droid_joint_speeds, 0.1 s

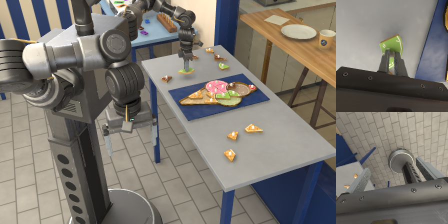R joints 158 45 -137 116 -80 42 -164, 409 -379 1285, 0 0 -100, -77 -64 0, 110. L joints 87 105 -113 104 -65 -5 -62, 209 659 912, 0 0 -100, 51 -86 0, 13. Torso joints 821. Base. Camera 778 -1008 1945, -30 73 -61, 93 36 -3

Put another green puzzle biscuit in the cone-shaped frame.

[0.00, 0.00, 0.00, 0.00, 0.00, 0.00, 0.00, 0.00, -0.03, -0.41, 0.15, 0.20, -0.13, -0.05, 0.17, 0.89, 0.000, 0.000, 0.000, 0.00]
